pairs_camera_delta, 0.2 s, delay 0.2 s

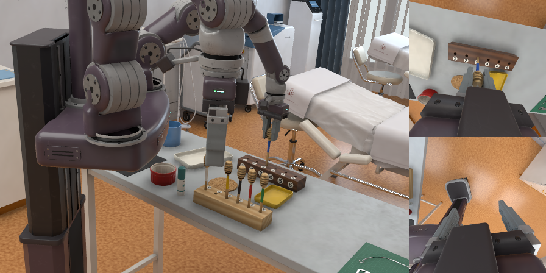R 17 15 789, -6 93 37, -3 36 -93, 94. L 226 -2 1644, -6 93 35, 76 28 -59, 24. Base. Camera 740, 5 -93 -36

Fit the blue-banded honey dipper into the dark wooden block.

R: position x=+0 y=+0 z=+0 | L: position x=-1 y=+9 z=+4 grip=-24 | base forward=+0 left=+0 turn_left=+0.0
